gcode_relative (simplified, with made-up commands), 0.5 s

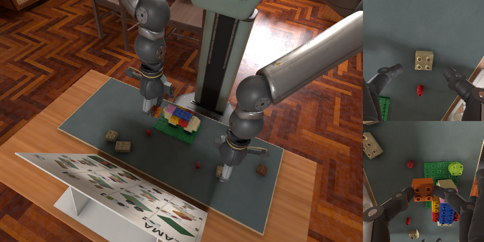R 540 -29 133, 1 0 -100, -100 -4 -1, 25, tips 0 -22 144, 23 82 144, 0 20 146, -23 80 145. L 589 249 63, 1 0 -100, 98 21 1, 61, tips 0 39 145, 23 -100 132, 0 -39 147, -23 -101 131. Base. Camera 922 233 688, -55 -23 -80, -45 89 5

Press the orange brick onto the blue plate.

T1 G91 G1 X-46.0 Y69.7 Z4.5 A0.3 B0.3 C-1.5 S10.4
T2 G91 G1 X-0.1 Y0.5 Z-0.1 A0.0 B0.0 C0.0 S46.7
T2 M100 (thumb) 0.0 -6.1 -0.4
T2 M100 (middle) 0.0 8.3 -0.9
T2 M100 (ring) 0.0 1.1 0.4
